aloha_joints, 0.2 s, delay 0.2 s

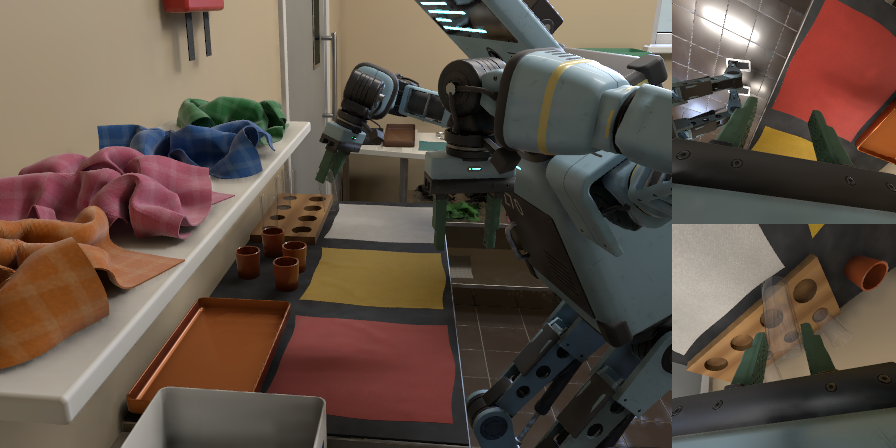R joints 127 66 -82 132 -99 90 -73, 453 -275 127, 40 -1 -92, 60 76 26, 38. L joints -7 114 63 131 120 -95 -34, 345 292 187, 0 1 -100, 100 -9 0, 59. Torso joints 387. Base. Camera 645 1041 498, -15 -93 -34, -99 16 -1
[-0.130, 1.994, 1.098, 2.279, 2.099, -1.656, -0.597, 0.54, 2.218, 1.147, -1.432, 2.311, -1.720, 1.575, -1.274, 0.35, 0.387, 0.000, 0.000, 0.000]

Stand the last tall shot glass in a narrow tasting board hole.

[-0.130, 1.994, 1.099, 2.280, 2.099, -1.656, -0.597, 0.54, 2.216, 1.130, -1.460, 2.281, -1.855, 1.595, -1.459, 0.25, 0.387, 0.000, 0.000, 0.000]
